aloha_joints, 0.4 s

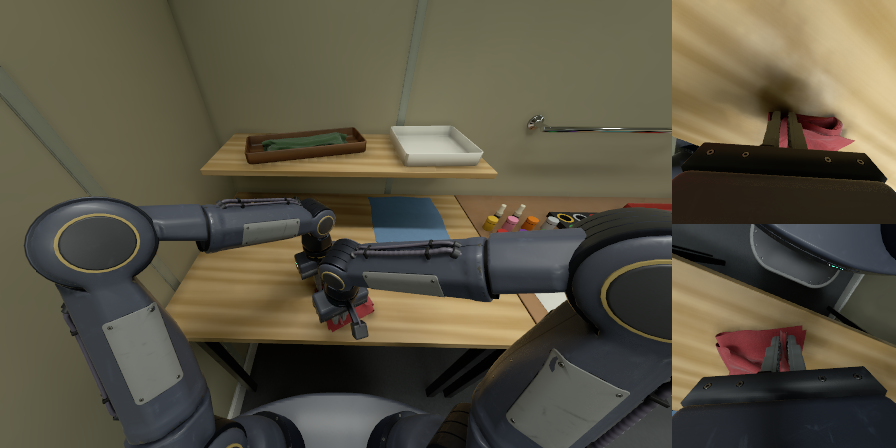R joints -34 21 13 117 -24 56 36, 308 -7 16, 6 3 -100, -43 90 0, 10. L joints -12 31 23 100 -26 68 -106, 398 37 18, -8 -4 -100, 43 -90 0, 10. Torso joints 308. Base. Head 0 42. Camera 56 0 549, 74 0 -67, 0 -100 0
[-0.216, 0.542, 0.407, 1.741, -0.453, 1.187, -1.854, 0.09, -0.598, 0.366, 0.219, 2.044, -0.417, 0.979, 0.632, 0.09, 0.308, 0.000, 0.000, 0.000, -0.001, 0.735]

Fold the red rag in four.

[-0.201, 0.522, 0.407, 1.763, -0.450, 1.181, -1.866, 0.29, -0.617, 0.379, 0.225, 2.038, -0.416, 0.980, 0.656, 0.29, 0.308, 0.000, 0.000, 0.000, -0.001, 0.736]
